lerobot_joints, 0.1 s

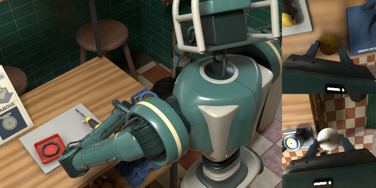R joints 38 61 -41 117 -120 88 38, 447 -300 190, 28 2 -96, 8 -100 0, 68. L joints 47 30 -84 103 36 -71 -127, 414 62 22, 29 -13 -95, -40 -92 0, 61. Torso joints 483. Base. Camera -403 612 1172, 57 -45 -69, -66 -75 -5
{"right_j1.pos": 37.9, "right_j2.pos": 61.1, "right_j3.pos": -40.7, "right_j4.pos": 116.6, "right_j5.pos": -119.9, "right_j6.pos": 87.9, "right_j7.pos": 38.0, "right_grip.pos": 62, "left_j1.pos": 47.0, "left_j2.pos": 30.2, "left_j3.pos": -84.0, "left_j4.pos": 102.9, "left_j5.pos": 35.8, "left_j6.pos": -71.3, "left_j7.pos": -126.6, "left_grip.pos": 56, "t1.pos": 483.1, "forward.pos": 0.0, "left.pos": 0.0, "turn_left.pos": 0.0}

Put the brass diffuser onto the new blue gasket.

{"right_j1.pos": 37.9, "right_j2.pos": 61.2, "right_j3.pos": -40.6, "right_j4.pos": 116.7, "right_j5.pos": -119.9, "right_j6.pos": 87.8, "right_j7.pos": 38.0, "right_grip.pos": 53, "left_j1.pos": 47.5, "left_j2.pos": 30.2, "left_j3.pos": -83.8, "left_j4.pos": 103.7, "left_j5.pos": 36.2, "left_j6.pos": -72.1, "left_j7.pos": -126.4, "left_grip.pos": 47, "t1.pos": 483.2, "forward.pos": -0.1, "left.pos": 0.1, "turn_left.pos": 0.0}
